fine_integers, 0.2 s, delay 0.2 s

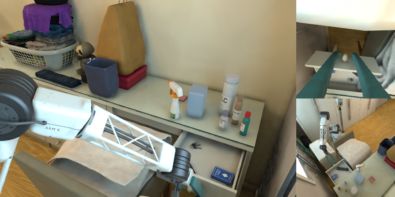R 916 -241 41, 47 18 -86, -37 93 0, 70. Camera 319 -671 957, 54 67 -51, 77 -63 0
91563,-24103,4079,-4883,25734,1256,6985

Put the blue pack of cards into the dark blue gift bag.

91387,-24245,4821,-4882,25738,1259,6977
